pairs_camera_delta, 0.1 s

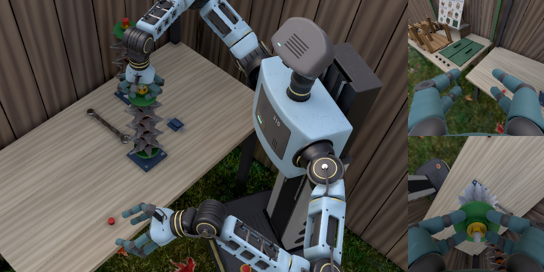R -195 -128 1447, -6 61 79, -99 -11 2, 28, tips 19 -22 109, 19 22 109, -19 22 109, -19 -22 109. L -182 230 1113, -89 20 41, 10 -79 61, 54, tips 19 35 131, 19 -35 131, -19 -35 131, -19 35 131. Base. Camera 1429, 5 -61 -79

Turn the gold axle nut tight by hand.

R: position x=+11 y=-1 z=+2 rotation rx=+2.0 ry=-22.0 rz=-28.6 grip=+1 thumb thumb_x=+0 thumb_y=-1 thumb_z=+0 index index_x=+0 index_y=+0 index_z=+0 middle middle_x=+0 middle_y=+0 middle_z=+0 ring ring_x=+0 ring_y=+0 ring_z=+0 | L: position x=+0 y=+0 z=+0 grip=-1 index index_x=+0 index_y=+0 index_z=+0 middle middle_x=+0 middle_y=+0 middle_z=+0 ring ring_x=+0 ring_y=+0 ring_z=+0 | base forward=+0 left=+0 turn_left=+0.0
